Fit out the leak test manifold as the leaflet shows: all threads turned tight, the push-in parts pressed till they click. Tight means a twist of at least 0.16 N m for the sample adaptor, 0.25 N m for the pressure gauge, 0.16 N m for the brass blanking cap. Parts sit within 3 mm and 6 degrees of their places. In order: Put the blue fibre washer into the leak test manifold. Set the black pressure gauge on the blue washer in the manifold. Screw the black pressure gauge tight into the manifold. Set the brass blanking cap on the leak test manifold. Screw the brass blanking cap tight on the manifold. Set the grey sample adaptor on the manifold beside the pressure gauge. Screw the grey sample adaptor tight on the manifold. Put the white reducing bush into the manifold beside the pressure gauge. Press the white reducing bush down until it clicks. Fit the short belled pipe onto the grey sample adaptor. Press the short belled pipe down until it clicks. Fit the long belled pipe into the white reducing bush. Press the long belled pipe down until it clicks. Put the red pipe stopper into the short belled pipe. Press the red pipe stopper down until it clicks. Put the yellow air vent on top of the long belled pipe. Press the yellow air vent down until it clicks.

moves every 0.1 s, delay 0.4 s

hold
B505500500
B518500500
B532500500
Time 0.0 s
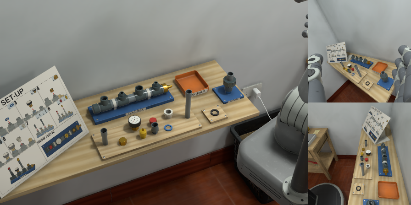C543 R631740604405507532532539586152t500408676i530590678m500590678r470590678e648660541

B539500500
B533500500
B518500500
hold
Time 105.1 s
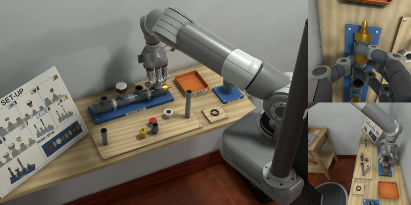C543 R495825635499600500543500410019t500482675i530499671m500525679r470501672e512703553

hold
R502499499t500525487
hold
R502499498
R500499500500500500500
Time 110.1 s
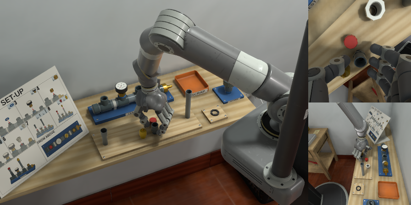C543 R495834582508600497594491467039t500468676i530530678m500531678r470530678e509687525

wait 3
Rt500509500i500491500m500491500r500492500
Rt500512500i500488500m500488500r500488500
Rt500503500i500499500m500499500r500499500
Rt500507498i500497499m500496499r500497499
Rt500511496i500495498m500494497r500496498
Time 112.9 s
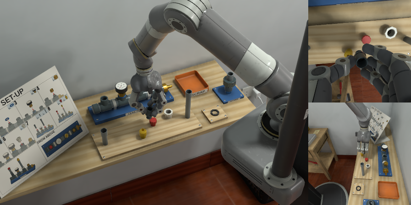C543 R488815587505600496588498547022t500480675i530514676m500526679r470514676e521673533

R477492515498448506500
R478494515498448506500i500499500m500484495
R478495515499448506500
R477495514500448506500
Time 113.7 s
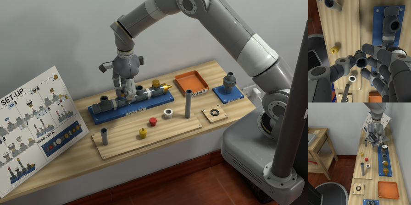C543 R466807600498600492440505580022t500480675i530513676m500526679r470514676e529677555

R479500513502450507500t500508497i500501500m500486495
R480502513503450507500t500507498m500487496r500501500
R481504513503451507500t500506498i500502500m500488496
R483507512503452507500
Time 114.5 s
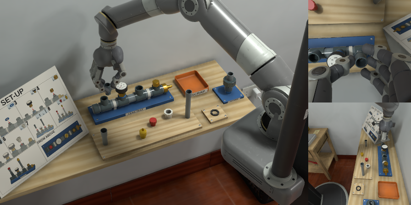C543 R448809612491599489418487444022t500479676i530514676m500525679r470514676e531695573

hold
hold
hold
R500501499501500499500
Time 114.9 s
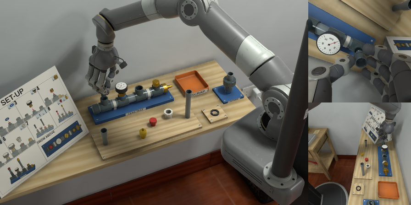C543 R446812613490599490438485423022t500479676i530515676m500525679r470515677e531701576

R500503499502500498500
R499504499502500498500
R499505499502500498500
R500505499
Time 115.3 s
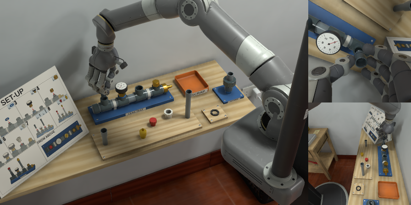C543 R446812613490599491437487423022t500479676i530515676m500525679r470515677e530700576

R500505500
R500504500
R500503500
R500502500
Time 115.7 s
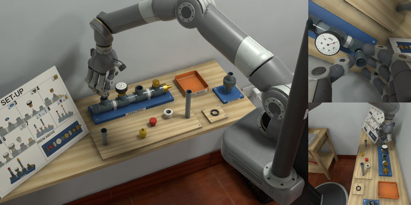C543 R446814613493599493437490423022t500479676i530515676m500525679r470515677e528702574

hold
R500500500500505500500
R501500500500510500500
R501500499500517500500
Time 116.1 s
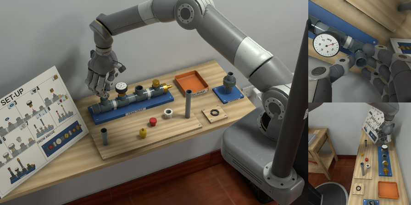C543 R446816613493599493437490423022t500479676i530515676m500525679r470515677e528703574

R501500499500524500500
R501500499500531500500
R501500499500538500500
R500500498500543500500e489489482
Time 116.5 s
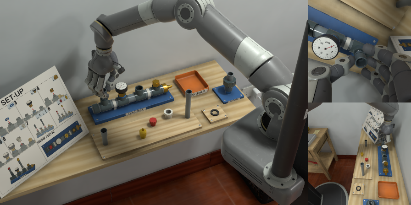C543 R446816613492599494426490433022t500479676i530515676m500525679r470515677e528701574

R500500498500546499500
R500500498500548499500
R499500499500549499500
R499500499499550498500
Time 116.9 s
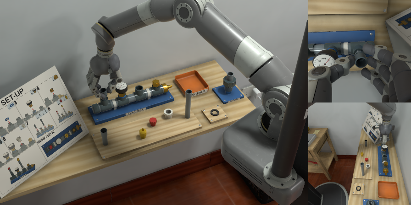C543 R446816612490600500401490492022t500479676i530515676m500525679r470515677e525696568

R498501500498552498500
R498500501498554498500
R499500501498555498500
R499501502498555499500
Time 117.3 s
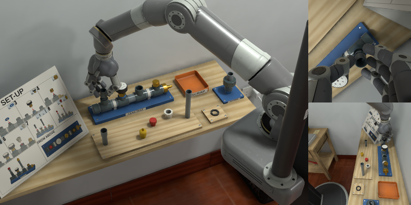C543 R446816612495600505422493563022t500479676i530515676m500524679r470515677e519696559

R500500502497554500500
R501500502498554501500t500509497i500499500
R501501502498554501500
R501500501499555501500
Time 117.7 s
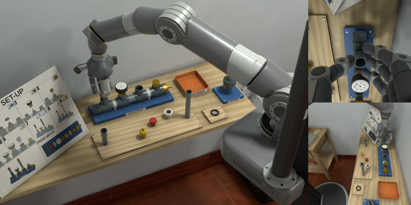C543 R445816612500600504484496599022t500478676i530515676m500523678r470515677e513701553

R501501501500555501500
R502501500500554500500
R502500500500554500500
R501501500500555500500
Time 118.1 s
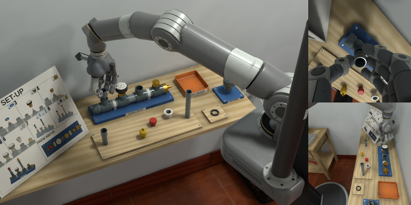C543 R445816612500600500563500578022t500477676i530514676m500523678r470515677e510705550

R502500500500555500500
R502500500500549500500
R501501499500540500500
R501500499500526500500
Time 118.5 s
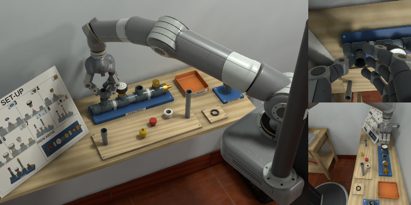C543 R445816612500600500600500505022t500477676i530514676m500523678r470515677e506707546

R501500499500511500500
hold
hold
Rt500507498m500492498
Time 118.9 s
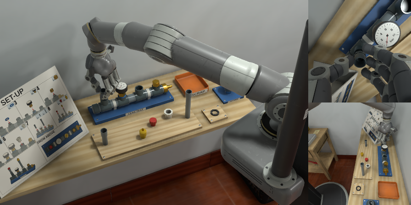C543 R445816612500600500585500448022t500477677i530514676m500523678r470515677e504710542

Rt500502499m500497499
R501500499500497501500t500499500i500501500m500501500r500501500
R501500499500492501500t500498500i500502500m500502500r500503500
R501499500500482500500t500497500i500504500m500503500r500504500
R500496500500470500500t500496500i500505500m500505500r500505500
R500493500500458500500t500494499i500510501m500505500r500509501
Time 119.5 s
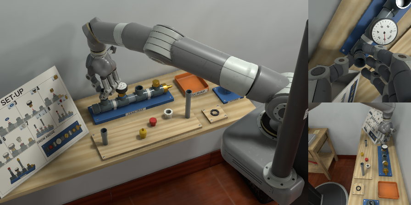C543 R445816612500600500584500446024t500476677i530514676m500523678r470515677e504710542

R500492500500450500500t500496499i500509502m500502500r500508501
R501494500500447500500i500507502r500506501
R500496500500446500500t500500499i500504501
R500498500500447499500r500502500
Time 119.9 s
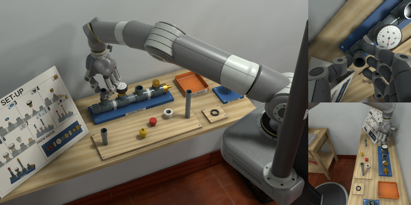C543 R445814612500600500599500488033t500471677i530520676m500528678r470521677e506707544

R499499500500447500500
R500500500499446500500i500501500
R501500500500446500500
R501499500500447500500
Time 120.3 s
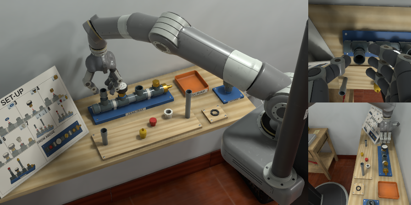C543 R445813612500600500577500564035t500470676i530527678m500528678r470527678e510703549

R500500500500447500500
R500500501500447500500
R500500500500447500500
R500500500500446500500
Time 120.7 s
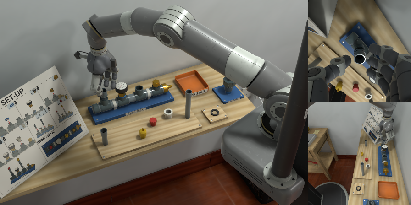C543 R445813612500600500505500600035t500470675i530528678m500528678r470528678e513701554

R501500500500446499500
R500500500500447499500
R500500500499447500500
R501500500499447500500
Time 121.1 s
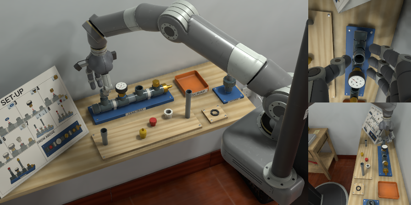C543 R445813612500600500438499578035t500470675i530528678m500528678r470528678e517700559

R501500500500448500500
R500500500500449500500
R500501500500449500500
R500502500500449500500
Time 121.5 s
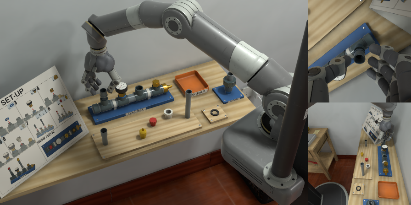C543 R445813612500600500400500507035t500470675i530528678m500528678r470528678e520700564

R500504500500449500500
R500506500500449500500
R500507500500455500500
R500506500500463500500
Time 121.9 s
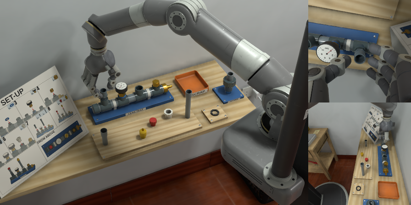C543 R445813612500600500425500434035t500470675i530528678m500528678r470528678e522701568

R500504500500475500500
R500501500500490500500
hold
hold
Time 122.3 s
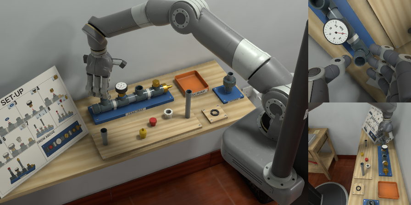C543 R445816612500600500487500401035t500470675i530528678m500528678r470528678e524704571

hold
Ri500499500m500498500
Rt500508501i500490500m500490500r500491500
Rt500511501i500489500m500489500r500489500
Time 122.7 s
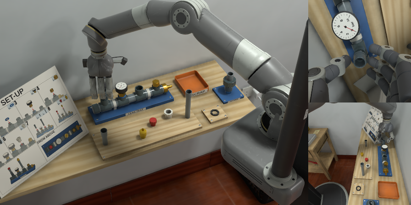C543 R445816612500600500502500400035t500470675i530528678m500528678r470528678e524704571

Rt500510500i500494500m500494500r500494500
Rt500500499i500496500m500500499r500495500
Rt500507497i500497499m500493498r500498499
Rt500516494i500493497m500488496r500494498
Rt500525490i500489496m500483495r500490496
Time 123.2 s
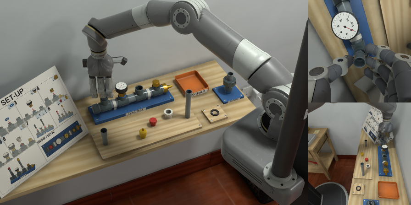C543 R445816612500600500502500400023t500476677i530519678m500523679r470519678e524704571

Rt500526489i500490496m500482494r500490496
R500499499500504500500i500492497m500480493r500493497
R500499498500510500500t500522490i500497499r500497499
R500499497500521500500t500518492i500500501m500481494r500500501
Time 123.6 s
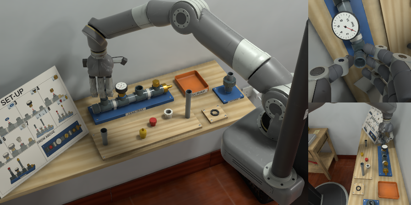C543 R445816613500600500502500400021t500478676i530512676m500523679r470513676e524704572

R500499497500533500500t500516493i500502501m500483494r500502501
R500499497500543500500t500515494i500503501m500484495r500503501
R500499498501549500500t500513495i500503501r500503501
R499499498501552500500t500512495i500503501m500483495r500503501
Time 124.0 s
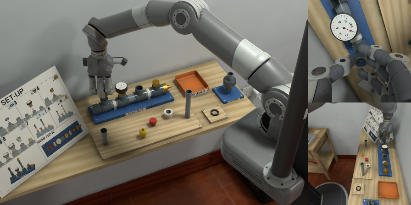C543 R445816613500600500485500401021t500480675i530506674m500524679r470507674e524704571

R499500498500553500500
R499500499500553500500
R499499499500553500500t500514495
R499499499500553500500t500515494i500499500r500499500
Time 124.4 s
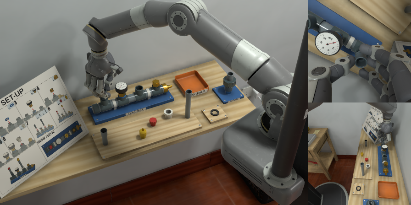C543 R446816613500600500418500443022t500479676i530509675m500524679r470511675e522703568

R498500500500553500500m500483495
R498500500501553500500
R499499500501553500500
R499499501500553500500t500514495i500501500m500484495r500501500
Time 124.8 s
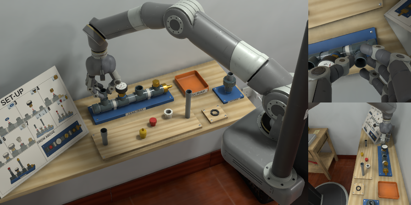C543 R446816612500600499400500509022t500479676i530510675m500524679r470511675e519702564

R499500501500554500500
R500500502500554500500
R500500502500555500500
R500500502500555500500
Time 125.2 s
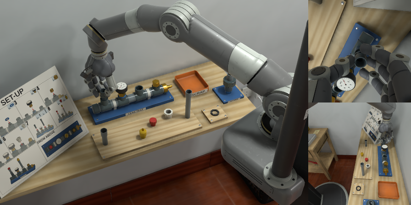C543 R445816612500600500438500578022t500479676i530509675m500524679r470510675e516702559

R501500502500556500500
R502500502500556499500
R502500502500555499500
R502500502500555500500
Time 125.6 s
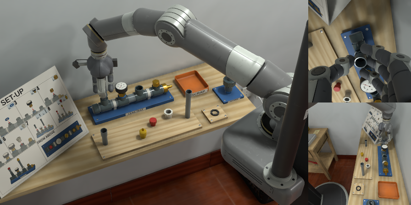C543 R445816612500600500516501599022t500479676i530510675m500524679r470511675e512703554

R502500502501555500500
R502500501500555500500
R502500500500555500500
R502500500500554500500
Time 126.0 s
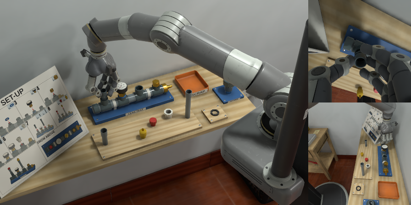C543 R445816612500600500584500553022t500478676i530510675m500523679r470511675e509705549

R502500500500545500500
R502500500500533500500
R502500500500518500500
hold
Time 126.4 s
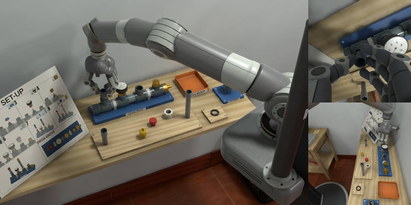C543 R445817612500600500594500466022t500478676i530510675m500523679r470511675e506708544

hold
R500499500500500500500
hold
hold
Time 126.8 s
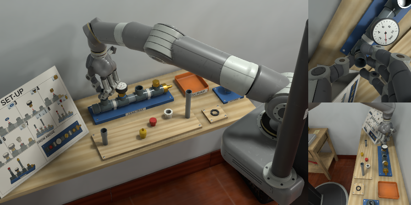C543 R445817613500600500584501445022t500478676i530510675m500523679r470511675e505710543

hold
R502500499t500511496m500487496
R502500499500499500500t500504499m500495499
R502500499500497500500t500499500i500501500m500501500r500501500
R502499499500493500500t500498500i500502500m500502500r500502500
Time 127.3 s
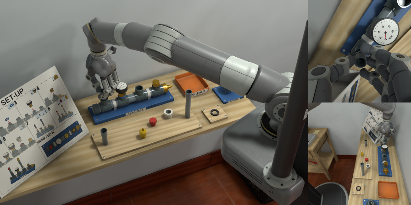C543 R445817613500600500584500445022t500479676i530510675m500524679r470511675e505710543

R502498499500482500500t500498499i500504500m500504500r500504500
R501496500500470500500t500497499i500505500m500505500r500505500
R500493500500458500500t500494499i500513501m500505499r500511501
R500492500500450500500t500493499i500513502m500502499r500511502
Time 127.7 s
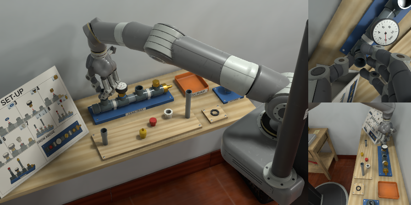C543 R445816612500600500588500453026t500475677i530511675m500525679r470513675e505709543

R501494500500447500500t500497500i500510502m500500499r500509502
R500496500500447500500i500506501r500506501
R500498500500447500500i500503501r500503501
R500499501500446500500m500499500r500502501
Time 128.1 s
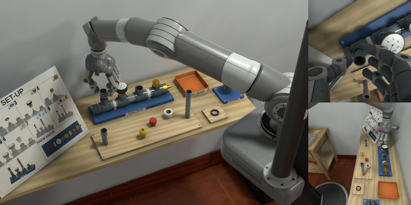C543 R445814612500600500600500508036t500470676i530522676m500529679r470522676e507705546

R500500500500447500500
R500500500500447500500
R500500500500447500500
R500499500500447500500
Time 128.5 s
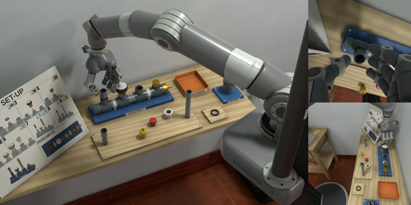C543 R445813612500600500554500584036t500469676i530528678m500529678r470528678e511702551

R501499500500447500500
R501500500500446500500
R500500500500446499500
R500500500500447499500
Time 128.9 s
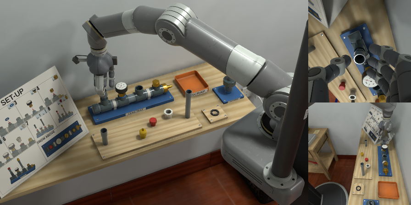C543 R445813612500600500475500597035t500469676i530528678m500528678r470528678e514701556

R500501500499447500500
R501500500499447500500
R501500500500447500500
R500500500500448500500
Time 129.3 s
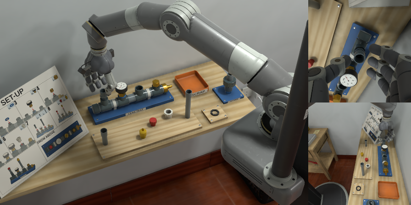C543 R445813612500600500417500556035t500469676i530528678m500528678r470528678e517700560

R500500500500449500500
R500501500500449500500
R500502500500449500500
R500504500500449500500
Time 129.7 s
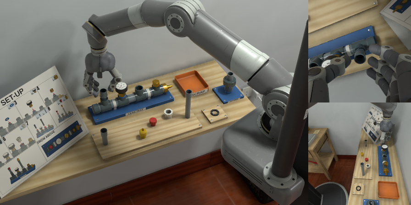C543 R445813612500600500402500478035t500469676i530528678m500528678r470528678e521701565

R500506500500449500500
R500507500500454500500
R500506500500463500500
R500503500500476500500
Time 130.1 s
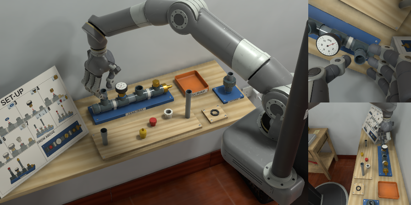C543 R445814612500600500446500416035t500469676i530528678m500528678r470528678e523702569

R500501500500490500500
hold
hold
Rt500501500m500498500r500499500
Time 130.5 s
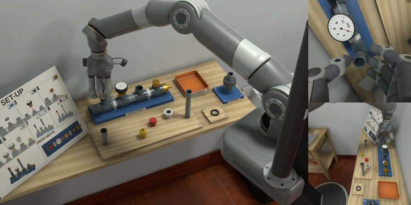C543 R445816612500600500501500400035t500469676i530528678m500528678r470528678e524704572

Rt500509500i500491500m500490500r500491500
Rt500503499i500499499m500498499r500498499
Rt500512496i500494498m500494498r500494498
Rt500500501i500496500m500499499r500495500
Rt500498501i500498501m500501500r500497501
